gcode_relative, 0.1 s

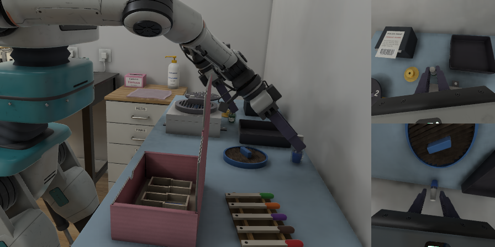R 695 34 59, 71 0 -71, 0 100 0, 44. L 535 338 57, 55 15 -82, 26 -96 0, 20. Base. Camera 495 -765 344, -11 95 -31, 99 13 5

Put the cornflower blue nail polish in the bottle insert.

T1 G91 G1 X0.0 Y0.0 Z0.0 A0.0 B0.0 C0.0 S16.0
T2 G91 G1 X0.0 Y0.0 Z0.0 A0.0 B0.0 C0.0 S15.8
